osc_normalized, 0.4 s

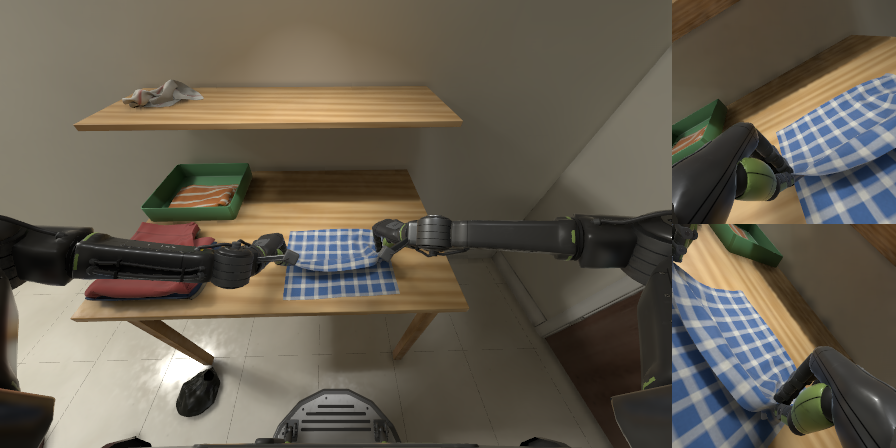R 505 -127 82, 9 3 -100, 86 49 10, 0, tips 10 36 124, 17 48 124, 5 49 126, -12 47 122, -28 49 109. L 462 138 89, 15 -19 -97, -99 -3 -14, 0, tips 14 -43 125, 17 -52 126, 3 -48 125, -12 -47 121, -28 -49 109. Base. Head 0 46. Camera 103 0 604, 70 0 -72, 0 -100 0

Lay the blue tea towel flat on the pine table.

[-0.115, -0.014, -0.101, 0.013, 0.044, -0.050, 1.00, 0.000, 0.000, 0.000, 0.000, 0.000, 0.000, 0.000, 0.000, 0.000, 0.000, 0.000, 0.000, 0.000, 0.000, 0.000, -0.133, -0.015, -0.114, -0.001, 0.036, 0.016, 1.00, 0.000, 0.000, 0.000, 0.000, 0.000, 0.000, 0.000, 0.000, 0.000, 0.000, 0.000, 0.000, 0.000, 0.000, 0.000, 0.000, 0.000, 0.000, 0.000, 0.000]
